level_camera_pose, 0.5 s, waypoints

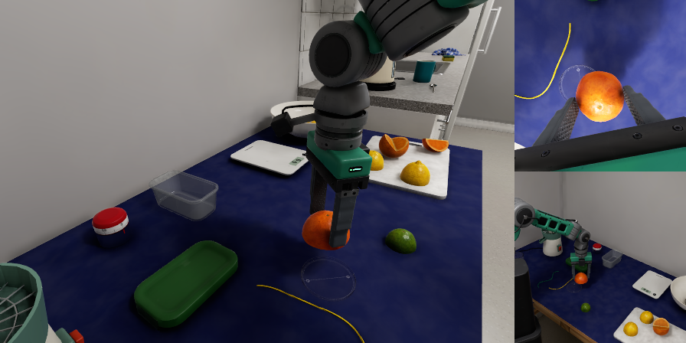R 111 297 373, 0 100 1, -21 -1 98, 71. Camera 388, -1 47 88, 100 2 0
R528574343500600501479499598071

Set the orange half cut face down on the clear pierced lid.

R528575335500600500479500598068
